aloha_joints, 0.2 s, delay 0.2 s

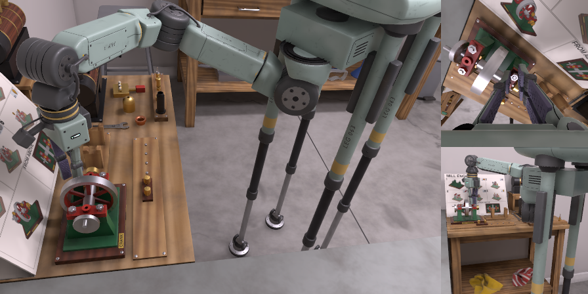R joints 56 108 -84 82 -73 98 24, 775 -131 116, 0 0 -100, 5 -100 0, 14. Torso joints 589. Base. Camera 955 425 666, -56 -51 -65, -73 68 9
[0.984, 1.882, -1.468, 1.428, -1.276, 1.709, 0.427, 0.11, 0.589, 0.000, 0.000, 0.000]

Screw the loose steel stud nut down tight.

[0.991, 1.925, -1.518, 1.426, -1.228, 1.668, 1.019, 0.20, 0.589, 0.000, 0.000, 0.000]
